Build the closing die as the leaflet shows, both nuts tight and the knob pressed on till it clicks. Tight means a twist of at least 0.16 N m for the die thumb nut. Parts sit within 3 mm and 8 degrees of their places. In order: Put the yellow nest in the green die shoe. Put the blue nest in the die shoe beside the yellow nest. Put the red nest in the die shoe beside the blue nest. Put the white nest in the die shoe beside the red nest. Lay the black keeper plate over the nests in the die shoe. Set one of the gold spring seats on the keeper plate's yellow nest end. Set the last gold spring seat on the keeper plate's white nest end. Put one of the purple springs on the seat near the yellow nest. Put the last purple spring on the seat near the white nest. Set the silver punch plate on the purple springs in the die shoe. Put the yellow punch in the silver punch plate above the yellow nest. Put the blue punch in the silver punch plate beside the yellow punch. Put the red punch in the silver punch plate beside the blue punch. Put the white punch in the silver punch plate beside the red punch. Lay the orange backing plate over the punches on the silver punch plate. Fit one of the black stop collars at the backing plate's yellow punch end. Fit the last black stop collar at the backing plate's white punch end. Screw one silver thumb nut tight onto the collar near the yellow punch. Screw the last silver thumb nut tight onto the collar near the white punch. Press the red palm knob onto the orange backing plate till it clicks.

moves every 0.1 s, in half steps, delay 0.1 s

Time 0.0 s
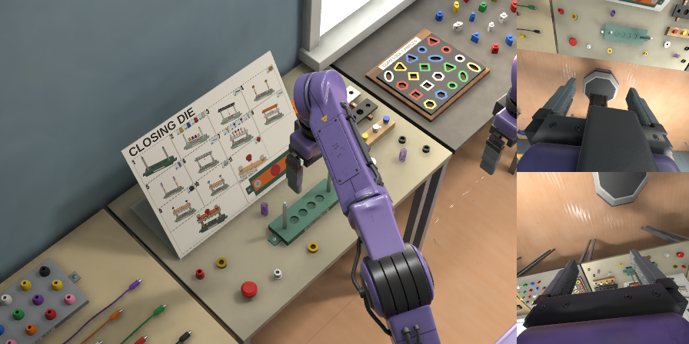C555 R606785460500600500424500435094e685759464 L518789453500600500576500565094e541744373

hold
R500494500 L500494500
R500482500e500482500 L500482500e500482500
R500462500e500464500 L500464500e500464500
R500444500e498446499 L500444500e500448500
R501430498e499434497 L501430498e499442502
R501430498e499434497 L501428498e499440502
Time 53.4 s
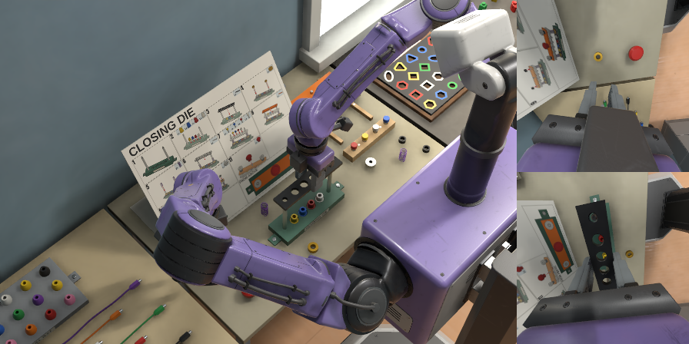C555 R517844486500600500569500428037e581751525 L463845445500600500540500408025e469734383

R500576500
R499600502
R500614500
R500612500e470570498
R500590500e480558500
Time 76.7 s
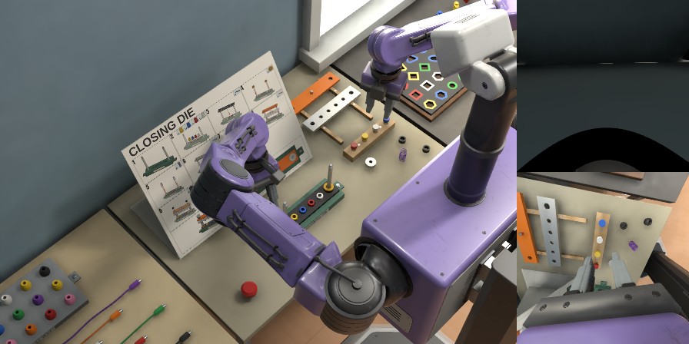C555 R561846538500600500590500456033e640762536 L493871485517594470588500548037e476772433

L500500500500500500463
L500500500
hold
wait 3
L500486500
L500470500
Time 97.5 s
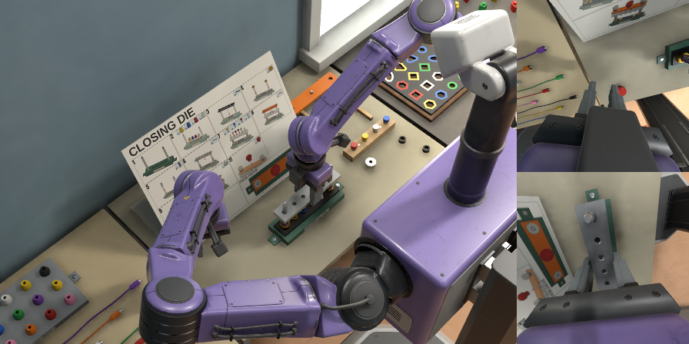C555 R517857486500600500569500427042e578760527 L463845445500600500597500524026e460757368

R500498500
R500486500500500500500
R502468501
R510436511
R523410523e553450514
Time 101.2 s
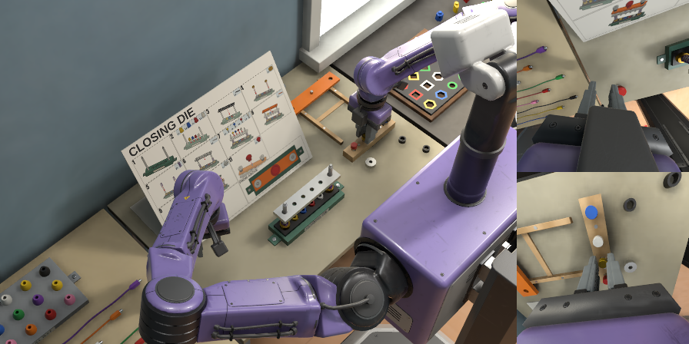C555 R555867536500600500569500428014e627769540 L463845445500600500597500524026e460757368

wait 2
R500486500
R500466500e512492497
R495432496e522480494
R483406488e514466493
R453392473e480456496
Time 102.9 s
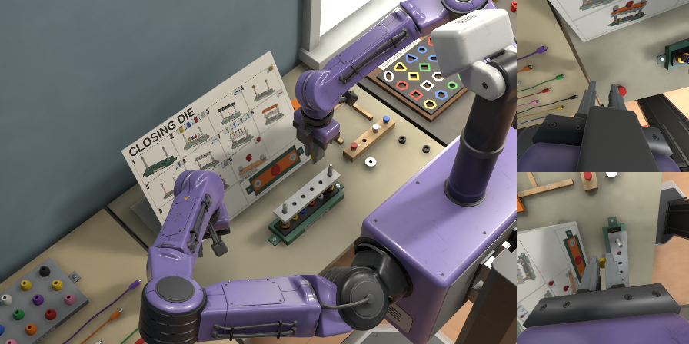C555 R518840497500600500569500428014e588752530 L463845445500600500597500524026e460757368

R439510371e398502438
R456524406e424514454
R473534442
R487528475
R495518491
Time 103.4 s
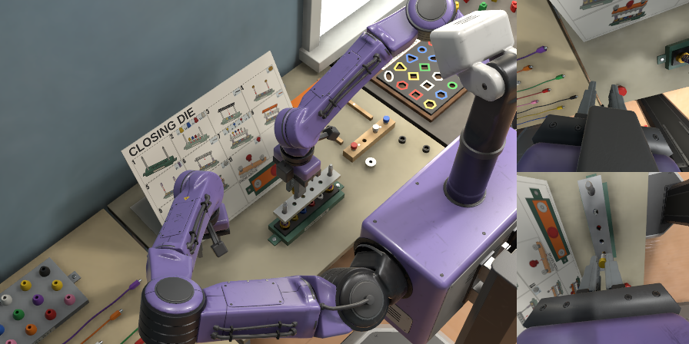C555 R510844479500600500569500428014e573754521 L463845445500600500597500524026e460757368

R499508497500500500500
hold
hold
hold
hold
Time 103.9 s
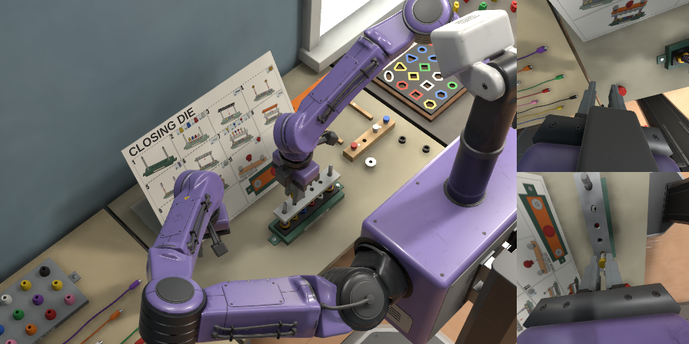C555 R509845479500600500569500428014e573754521 L463845445500600500597500524026e460757368

R503502503
R503504503
R503512503
R502518501
R500530500
R500536500
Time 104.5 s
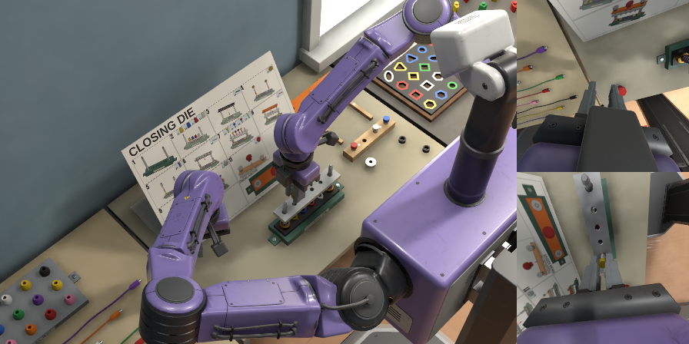C555 R510847479500600500569500428014e572755521 L463845445500600500597500524026e460757368

R500538500
R500534500
hold
R502512501
hold
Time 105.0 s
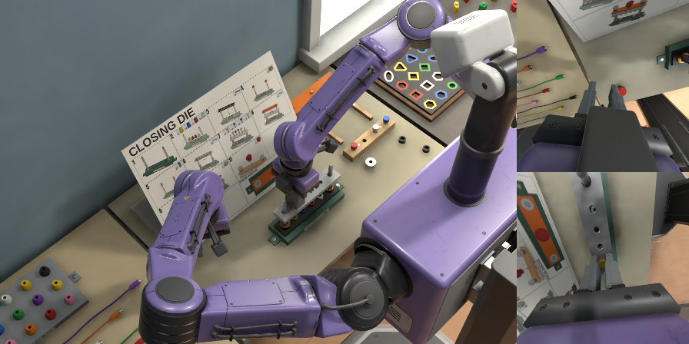C555 R510853479500600500569500428014e571758521 L463845445500600500597500524026e460757368

R500502500
hold
hold
R500500500500500500511
hold
hold
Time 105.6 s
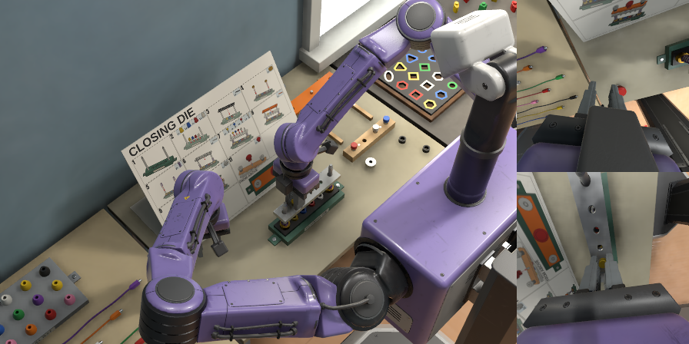C555 R510853479500600500569500428026e571758521 L463845445500600500597500524026e460757368

hold
R502496501
R501482503e508496506
R504466511e516488509
R512450542e541482527
R525446583
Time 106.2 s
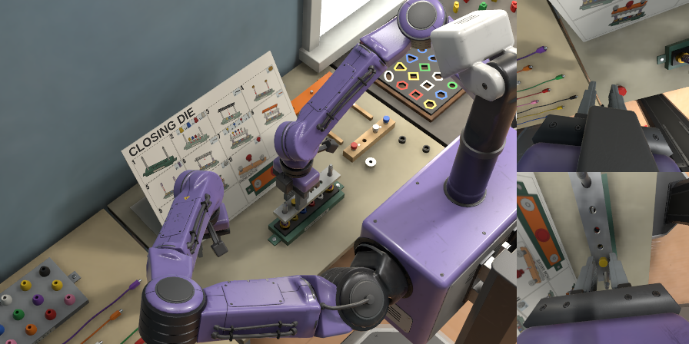C555 R510851480500600500569500428025e573757522 L463845445500600500597500524026e460757368

R537460625
R548480654500500500511e603502563
R561500669e612514562
R574512670e620526559
R592518663
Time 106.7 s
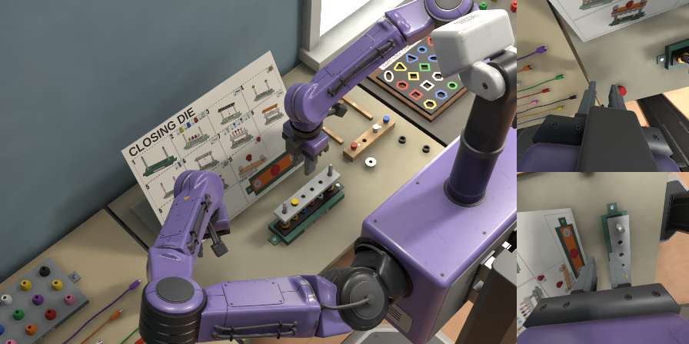C555 R518845504500600500569500428030e592756533 L463845445500600500597500524026e460757368

R610522653
R627522639e646524531
R642522625e655528520
R652522611e661534507
R659524600e667536492
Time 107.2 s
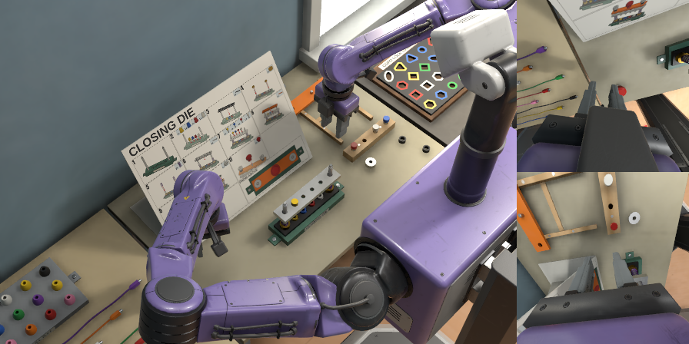C555 R539849532500600500569500428036e619761539 L463845445500600500597500524026e460757368

R657524591e662542479
R647528582
R612532562
R576536540
R541528522
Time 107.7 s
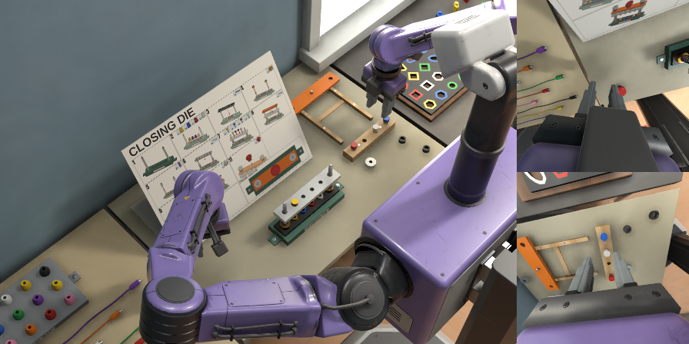C555 R566854548499600500569500428036e644769535 L463845445500600500597500524026e460757368

R518518510
hold
hold
hold
hold
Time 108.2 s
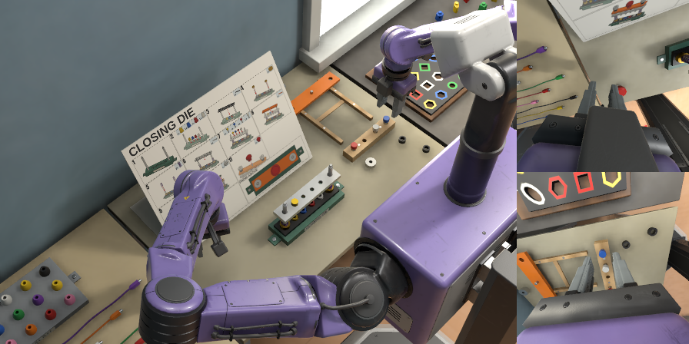C555 R569857550500600500569500428036e646770535 L463845445500600500597500524026e460757368

hold
R498514499
R496530498
R496548498
R498556499
R498548499
R500534500
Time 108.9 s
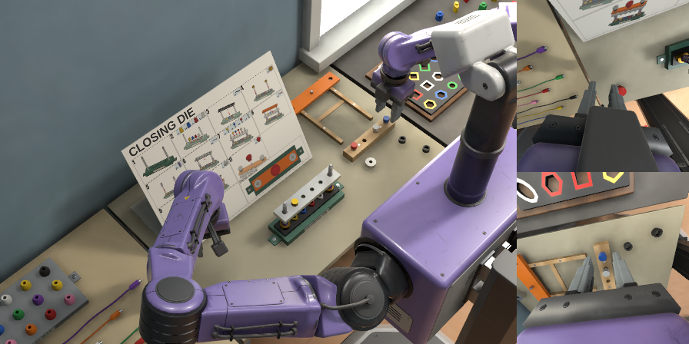C555 R569864550500600500569500428036e642771536 L463845445500600500597500524026e460757368

hold
hold
hold
R500502500500500500464
hold
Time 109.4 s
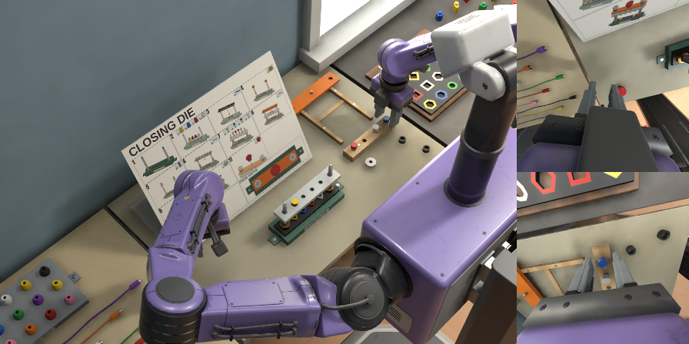C555 R569867549500600500569500428036e641771536 L463845445500600500597500524026e460757368

hold
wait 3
R500486500
R500468500
R497436497
R489410491e522484490
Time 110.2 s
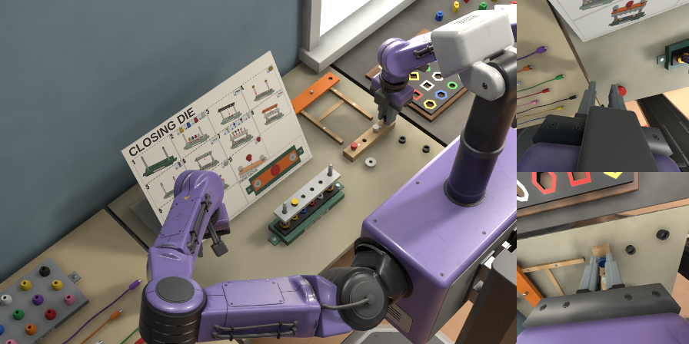C555 R569865550500600500569500428014e643770536 L463845445500600500597500524026e460757368

R464398467
R435402443
R405422417
R387440400e391448520
R376456389e375450517
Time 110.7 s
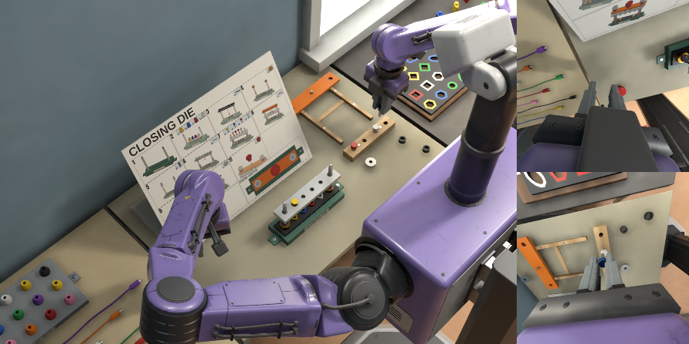C555 R559848541500600500569500428014e636763537 L463845445500600500597500524026e460757368

R374466384e365452509
R376470380e357458498
R377474378e354464489
R379476373
R387482365
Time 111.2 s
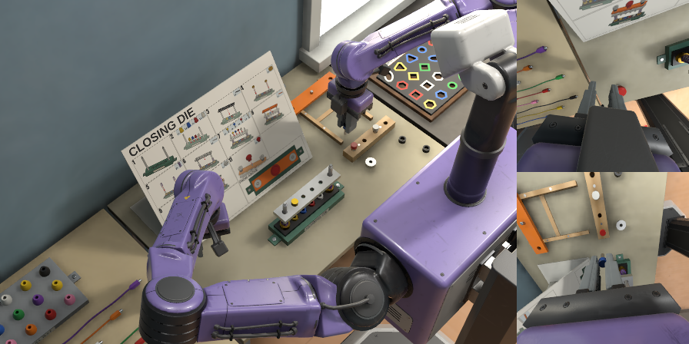C555 R536841520501600501569500428014e609755537 L463845445500600500597500524026e460757368

R399488357e364478458
R413496350e369484449
R429508353e382492446
R444518368e398500449
R464528403
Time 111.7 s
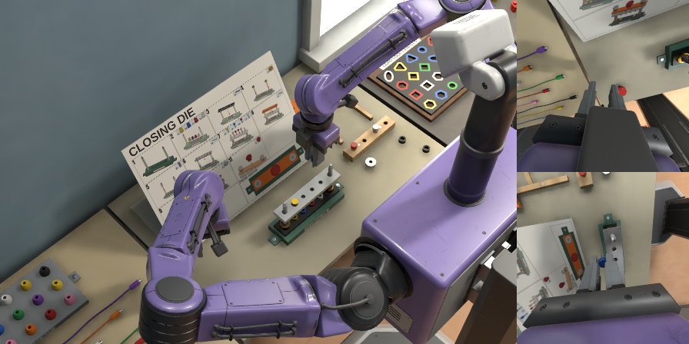C555 R518840493501600501569500428014e584751528 L463845445500600500597500524026e460757368

R479534443
R491528472
hold
hold
hold
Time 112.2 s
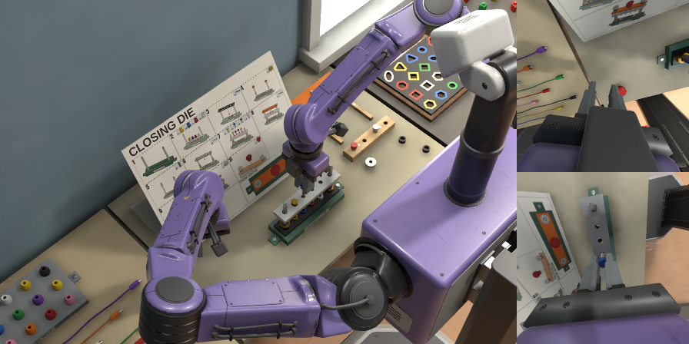C555 R515845484500600500569500428014e578753525 L463845445500600500597500524026e460757368

R500500500
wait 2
R501502503
R500506500
R500512500
R500520500
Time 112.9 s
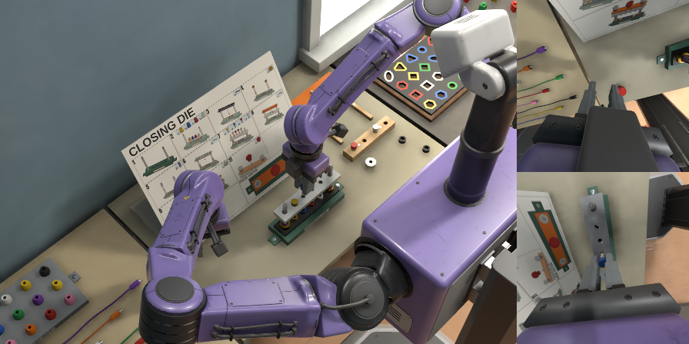C555 R515845484500600500569500428014e578753525 L463845445500600500597500524026e460757368

R500530500
R501538503
R500538500
R500534500
hold
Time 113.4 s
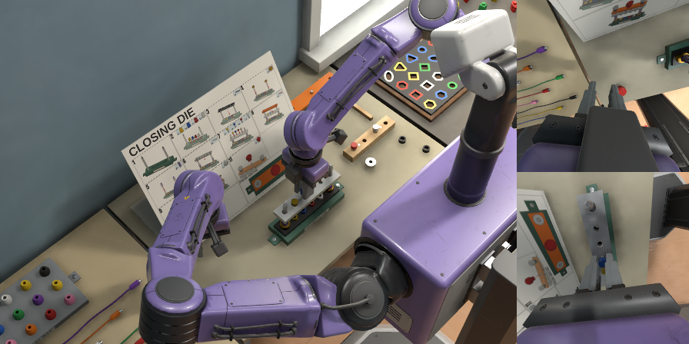C555 R515851484500600500569500428014e576756524 L463845445500600500597500524026e460757368

R500512500
hold
hold
hold
R500500500500500500511
hold
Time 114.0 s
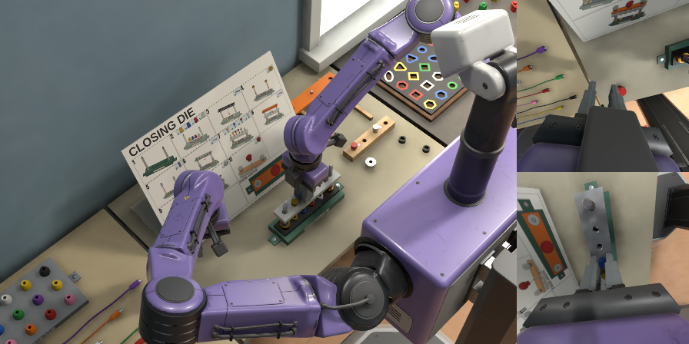C555 R515853484500600500569500428014e575757524 L463845445500600500597500524026e460757368

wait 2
R502498501
R502486501e508498506
R504468506e516488507
R515440526e540472518
R531420553500500500511e569460528
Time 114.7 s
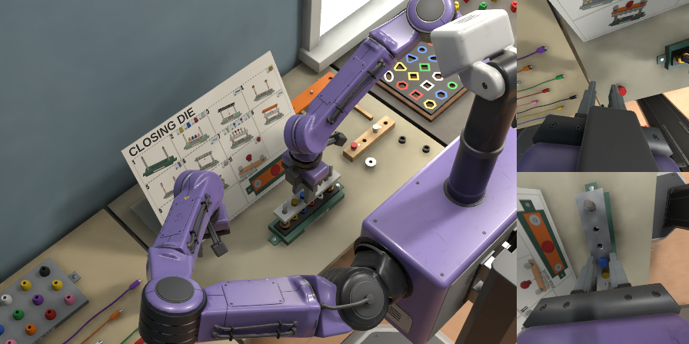C555 R515851484500600500569500428025e577756525 L463845445500600500597500524026e460757368

R553420589e602462542
R571436616e624476550
R586468634e637496551
R596498640e640516548
R599532637e635534542
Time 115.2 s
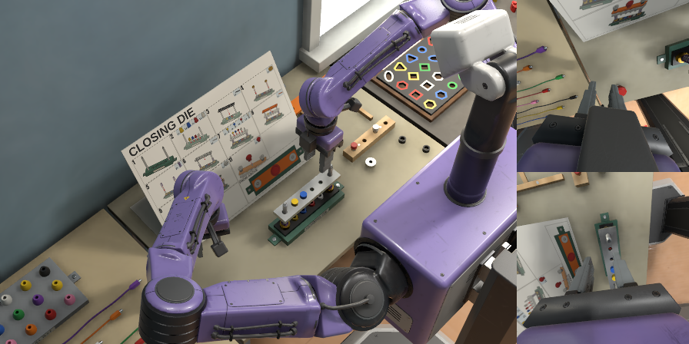C555 R526839502499600500569500428036e599752534 L463845445500600500597500524026e460757368

R603558628e625548533
R600578616e611556525
R592586599
R567580571
R543566545
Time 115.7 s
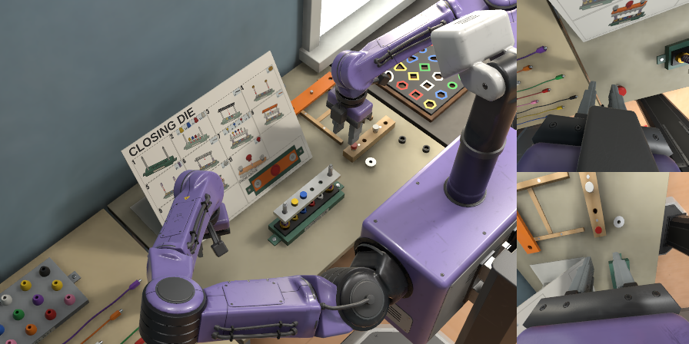C555 R543850525500600499569500428036e620761539 L463845445500600500597500524026e460757368

R521542522
hold
R503508503
hold
hold
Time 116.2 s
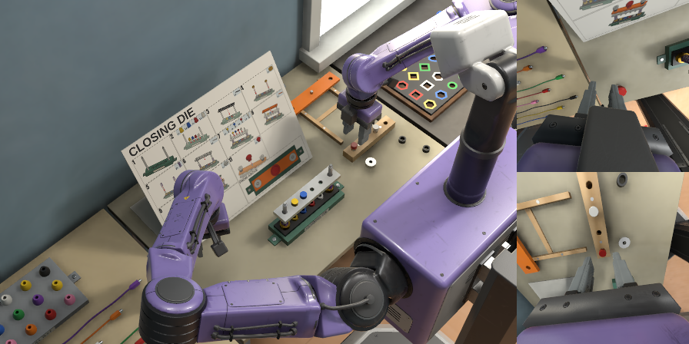C555 R547857529500600500569500428036e621764539 L463845445500600500597500524026e460757368

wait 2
R500516500
R500530500
R500548500
R499556497e482530505
R500550500e485528504
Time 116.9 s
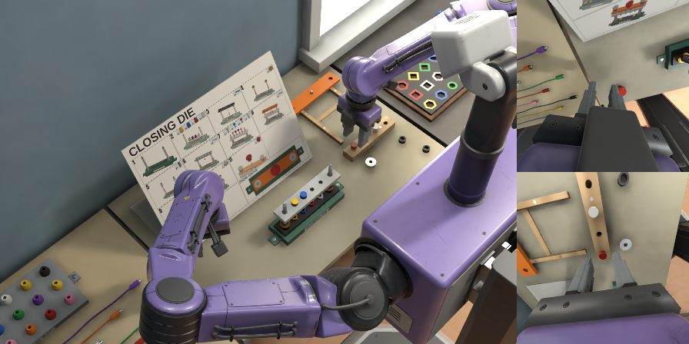C555 R547861529500600500569500428036e619766540 L463845445500600500597500524026e460757368

R501536498
hold
hold
R500502500
R500500500500500500464
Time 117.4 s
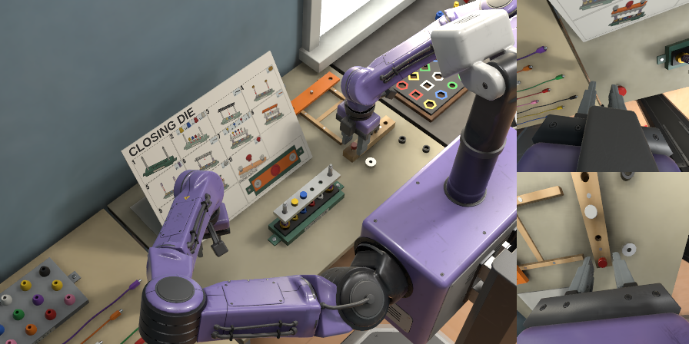C555 R547867529500600500569500428036e618768540 L463845445500600500597500524026e460757368

hold
R500500500
hold
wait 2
R500484500
R498464499
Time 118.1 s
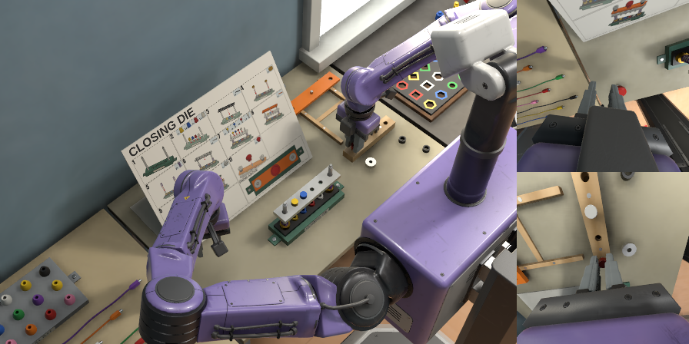C555 R547867529500600500569500428014e618768540 L463845445500600500597500524026e460757368

R488428493
R473400482
R443388460e465446489
R414394438e432444486
R391410415e395454480
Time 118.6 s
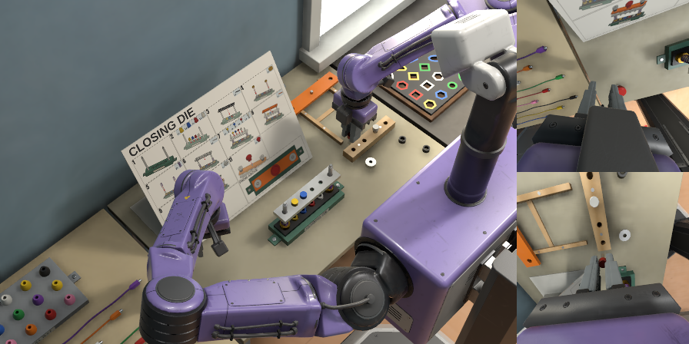C555 R541850525500600500569500428014e615760539 L463845445500600500597500524026e460757368

R381428398
R393442375
R414458357
R443480351e399474456
R465504360
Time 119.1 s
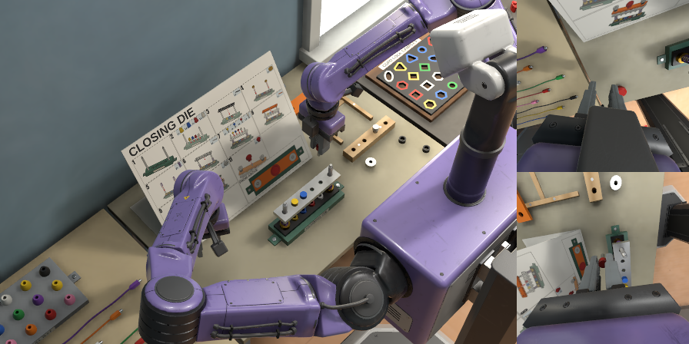C555 R522840502501600501569500428014e593751532 L463845445500600500597500524026e460757368

R484526397
R493538436
R498532471
R501520487
hold
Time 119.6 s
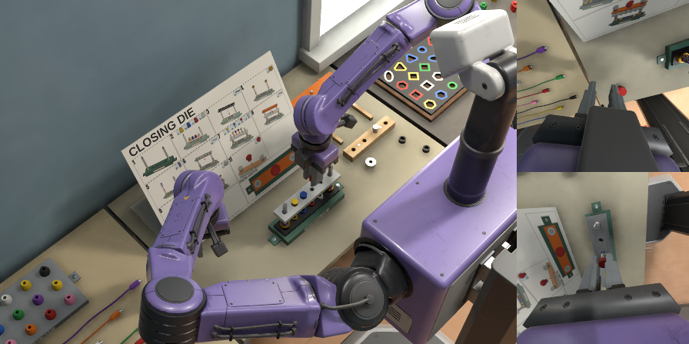C555 R520845488500600500569500428014e584752528 L463845445500600500597500524026e460757368

hold
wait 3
R500502500
R500506500
R500514500
R500522500
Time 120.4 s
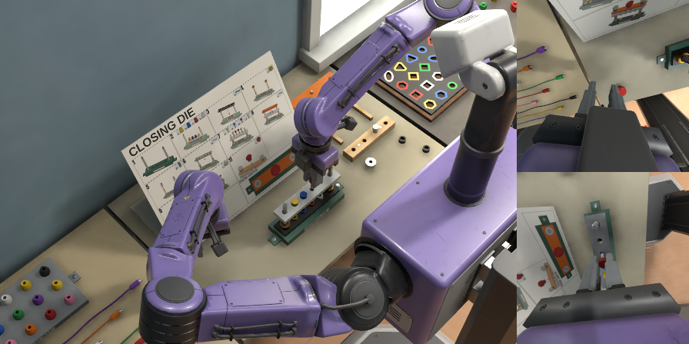C555 R520845488500600500569500428014e583753528 L463845445500600500597500524026e460757368

R500532500
R500538500
R500540500
R500534500e492522503
R500524500e498520505
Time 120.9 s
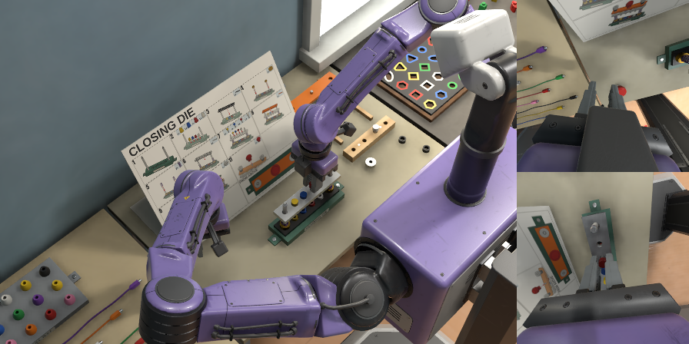C555 R520851488500600500569500428014e581756528 L463845445500600500597500524026e460757368

R502514501499500502500e500514504
hold
hold
hold
R500502500
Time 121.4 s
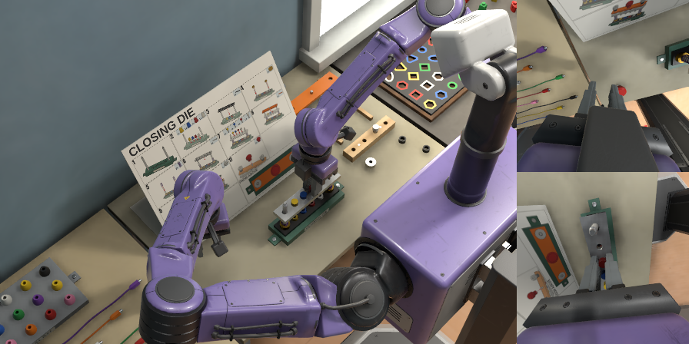C555 R520854488499600500569500428014e581757528 L463845445500600500597500524026e460757368

R500502500500500500511
hold
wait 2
R500496500
R502484501
R503464503
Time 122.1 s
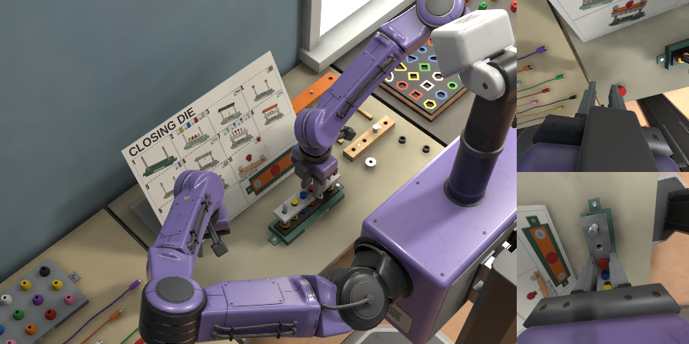C555 R520853488499600500569500428025e581757528 L463845445500600500597500524026e460757368

R514434513
R527412527e560454513
R555418555e593462528
R580442581501498498511e620482540
R601480608
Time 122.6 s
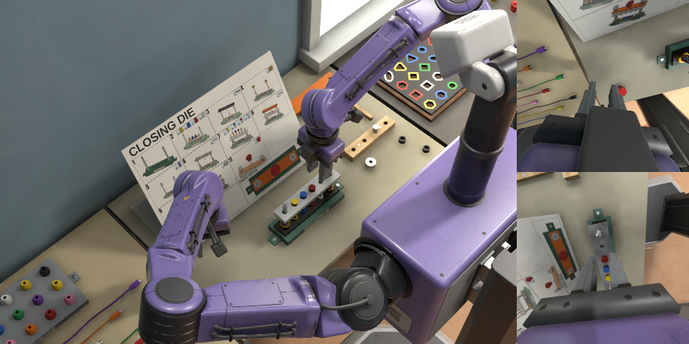C555 R526840495499600500569501428030e593750532 L463845445500600500597500524026e460757368

R612510623
R612532634e653540534
R609544640e651550525
R606550642e640558514
R601554643e627558503
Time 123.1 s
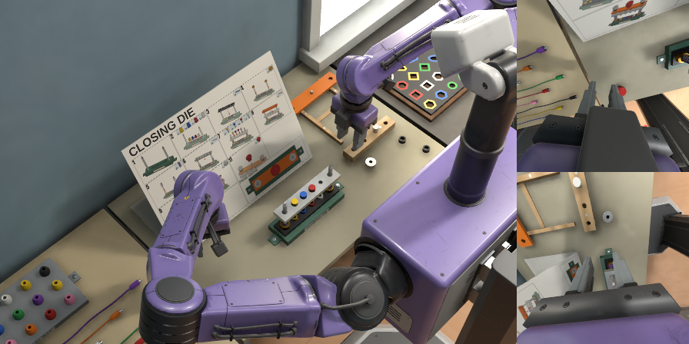C555 R546844519499600500570500428036e621757538 L463845445500600500597500524026e460757368

R597558638
R588560628
R569558598
R545552566
R524538535
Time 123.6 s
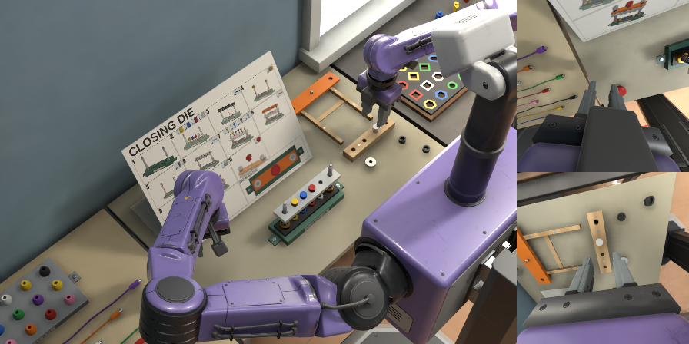C555 R561855541500600499570500428036e637765537 L463845445500600500597500524026e460757368

R511522516
hold
hold
hold
hold
hold
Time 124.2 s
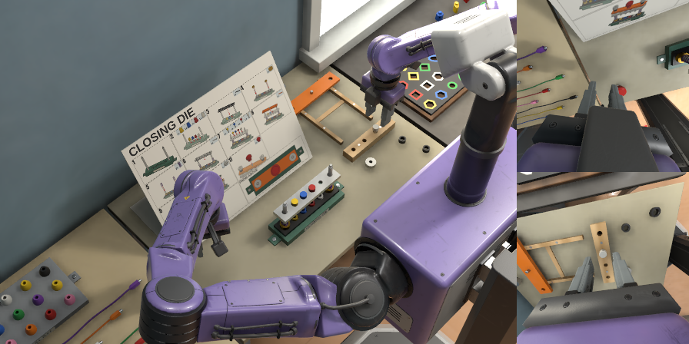C555 R562857543500600500570500428036e638766537 L463845445500600500597500524026e460757368

R500514500
R501528498
R501546498
R500554500
R498548499e489520506
R500534500e494516504
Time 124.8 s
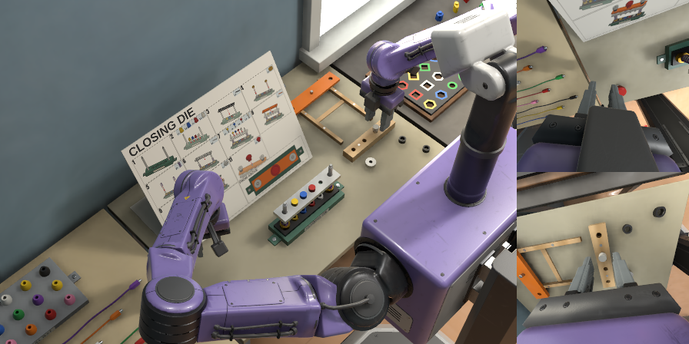C555 R562864543500600500570500428036e635768538 L463845445500600500597500524026e460757368

hold
R500508500
hold
R498500499499500502464
hold
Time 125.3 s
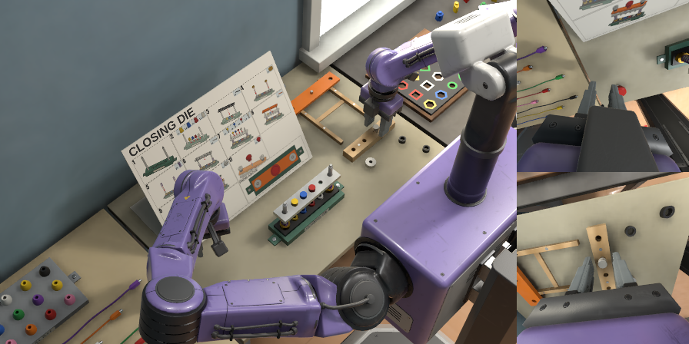C555 R562867543500600500570500428036e634770538 L463845445500600500597500524026e460757368

hold
hold
hold
hold
R500484500
R499462497
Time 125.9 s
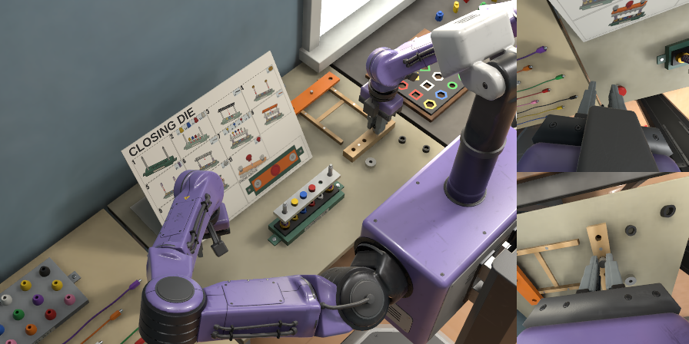C555 R562867543499600500570500428014e635770538 L463845445500600500597500524026e460757368

R488426488
R472396470
R444384443
R417388416501500498500e436440502
R397402396e401436502
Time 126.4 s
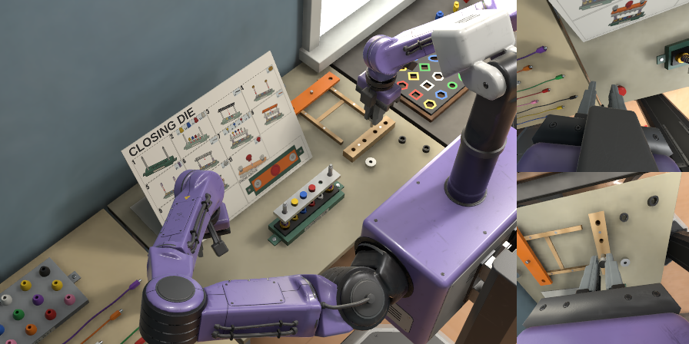C555 R555850536499600500570501428014e633762537 L463845445500600500597500524026e460757368

R385416384e379438497
R380428375e365440489
R380434371e362440477
R388440366e364446467
R401446367e376452459
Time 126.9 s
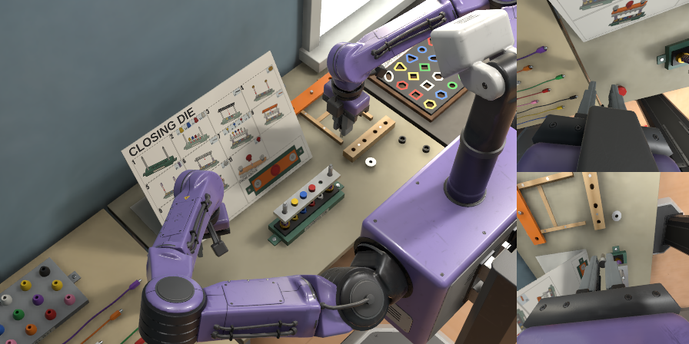C555 R533835514500600501570500428014e609750535 L463845445500600500597500524026e460757368

R430466375497502501500e399462460
R460490391e425474467
R484534421e443502481
R496570450e452524494
R500584474e462538503
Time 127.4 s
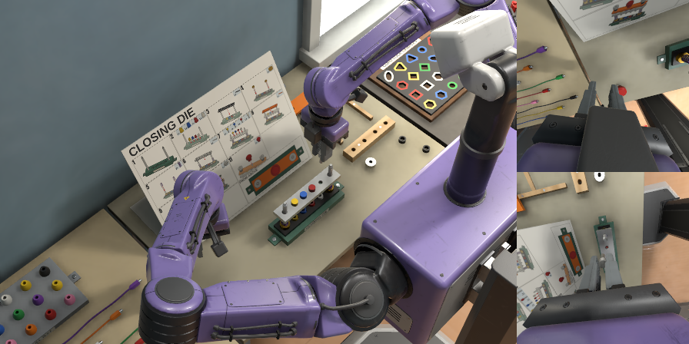C555 R525835495500600500569500427014e593747530 L463845445500600500597500524026e460757368

R500576489e472538505
R502550496
hold
hold
hold
